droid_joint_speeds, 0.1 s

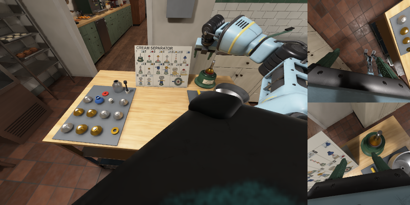R joints 129 84 -103 80 -116 82 58, 449 -729 1086, 22 -46 -86, -89 -46 1, 75. L joints 138 63 -101 92 104 -104 30, 472 410 1161, 0 0 -100, 0 -100 0, 110. Torso joints 467. Base. Head -40 48. Camera 135 -51 1383, 51 -43 -74, -64 -77 0

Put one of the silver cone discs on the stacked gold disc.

[0.12, -0.26, -0.43, 0.56, 0.01, 0.04, 0.80, 0.32, 0.01, 0.00, 0.01, 0.00, 0.00, -0.01, 0.00, 0.00, -0.001, 0.000, 0.000, 0.00, 0.00, 0.00]
